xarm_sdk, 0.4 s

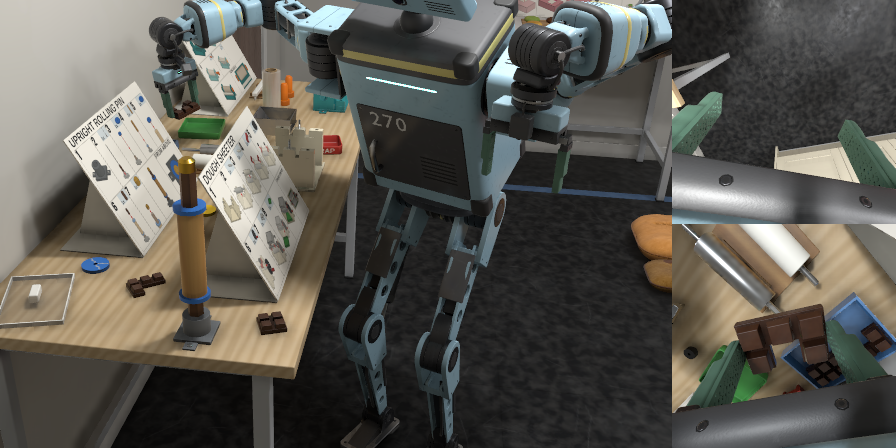R 110 -680 166, -17 4 -98, 97 -15 -17, 76. L 462 388 364, 0 0 -100, 0 100 0, 110. Base. Camera 1654 778 887, -76 -47 -45, -54 84 3
right.set_servo_cartesian([110.2, -680.5, 165.7, -169.9, -1.0, 80.9])
right.set_gripper_position(585)
left.set_servo_cartesian([461.7, 388.3, 363.7, -179.9, 0.1, -179.9])
left.set_gripper_position(850)
base.move(0.0, 0.0, 0.0)

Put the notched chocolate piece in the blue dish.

right.set_servo_cartesian([99.9, -760.3, 100.0, -168.7, -0.5, 108.3])
right.set_gripper_position(524)
left.set_servo_cartesian([462.2, 388.3, 363.6, -180.0, 0.0, -179.9])
base.move(0.1, 0.0, 0.0)
